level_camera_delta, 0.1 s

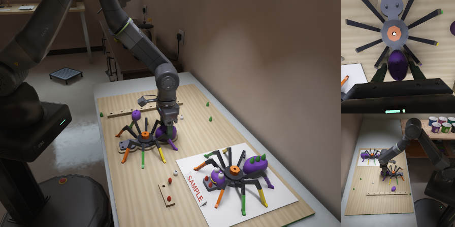R -3 547 662, 0 100 0, -32 0 95, 62. Base. Camera 1399, 1 57 82, 100 -2 0

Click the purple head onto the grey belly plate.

R500496500500500500500 B500500500
